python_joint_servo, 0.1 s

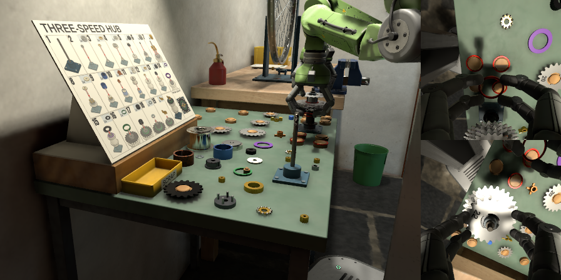R joints -48 -39 54 99 119 149 111, 257 0 931, 0 0 -100, 56 83 0, 68, tips 19 -42 146, 18 42 147, -18 42 147, -18 -44 147. L joints -29 -50 23 128 135 127 6, 198 132 880, 0 0 -100, 93 38 0, 22, tips 19 20 130, 18 -18 130, -18 -18 131, -18 19 131. Torso joints 793. Base. Camera -244 1046 1111, 64 -71 -30, -74 -67 1
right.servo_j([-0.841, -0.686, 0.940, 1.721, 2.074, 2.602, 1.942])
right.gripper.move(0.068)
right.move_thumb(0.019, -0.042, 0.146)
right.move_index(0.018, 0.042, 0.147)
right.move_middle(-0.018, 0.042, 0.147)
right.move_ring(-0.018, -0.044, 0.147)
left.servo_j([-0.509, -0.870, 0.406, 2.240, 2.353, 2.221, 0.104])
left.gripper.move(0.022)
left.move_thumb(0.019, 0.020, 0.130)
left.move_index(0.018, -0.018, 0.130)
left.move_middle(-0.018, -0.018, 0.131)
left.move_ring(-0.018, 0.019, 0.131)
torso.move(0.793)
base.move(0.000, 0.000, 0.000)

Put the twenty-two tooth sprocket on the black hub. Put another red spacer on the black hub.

right.servo_j([-0.840, -0.674, 0.909, 1.728, 2.094, 2.578, 1.962])
right.gripper.move(0.053)
right.move_thumb(0.019, -0.031, 0.145)
right.move_index(0.018, 0.023, 0.144)
right.move_middle(-0.018, 0.023, 0.144)
right.move_ring(-0.018, -0.021, 0.143)
left.servo_j([-0.507, -0.872, 0.408, 2.241, 2.351, 2.224, 0.100])
left.gripper.move(0.008)
left.move_thumb(0.019, 0.018, 0.129)
left.move_index(0.018, -0.012, 0.128)
left.move_middle(-0.018, -0.013, 0.128)
left.move_ring(-0.018, 0.013, 0.128)
